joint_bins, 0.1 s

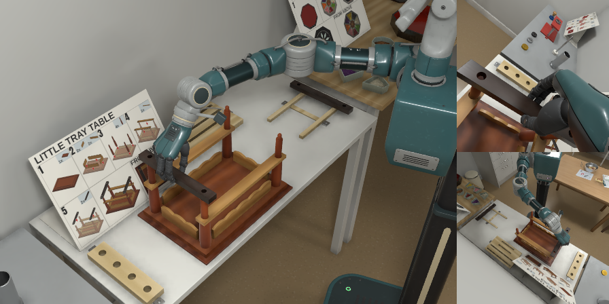R joints 89 -8 -92 47 105 -53 -22, 610 261 235, -3 2 -100, 31 95 1, 25, tips 16 27 125, 21 68 127, 4 67 126, -10 40 66, -21 39 60. Torso joints 703. Base. Camera 83 1264 1308, 27 -70 -66, -93 -36 1

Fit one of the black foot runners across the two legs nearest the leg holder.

127 128 128 128 127 129 128 28 128 128 128 128 128 128 128 128 128 128 128 128 128 128 128 128 128 128 128
